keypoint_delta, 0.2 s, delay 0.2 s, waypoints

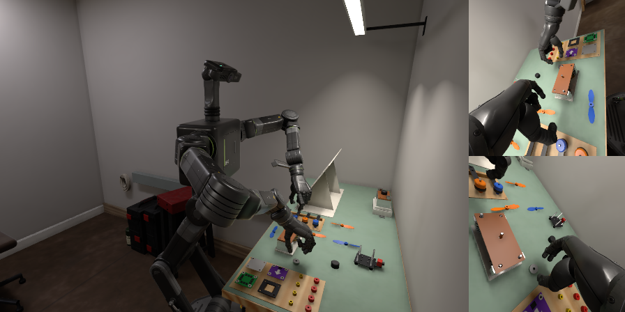R 224 549 781, 0 100 0, 100 0 6, 35, tips 15 22 124, 24 72 125, 6 72 125, -10 40 66, -21 39 60. L 267 495 1011, -9 100 -1, -21 0 98, 38, tips 15 -11 114, 15 -83 115, 6 -44 74, -10 -41 66, -22 -39 59. Base. Camera 1463, 0 25 97, 100 0 0

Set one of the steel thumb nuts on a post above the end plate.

R499518505505500496495500505t500500500i500500500m500500500r499500500l500500500 L511492555526500503492500510t500500500i500500500m500500499r500500500l500500500 B500500500
